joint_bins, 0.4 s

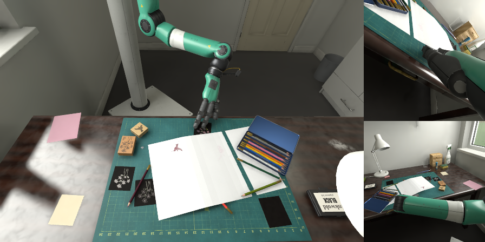R joints -14 -1 90 -44 -91 70, 505 -50 734, -19 -20 -96, 49 -87 8, 34, tips 72 128 92, 38 175 122, 6 189 126. Camera 824 -549 1341, -43 48 -76, 72 69 3

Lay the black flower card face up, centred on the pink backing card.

128 128 123 128 131 131 74 128 128 128 128 130 126 128 128 128
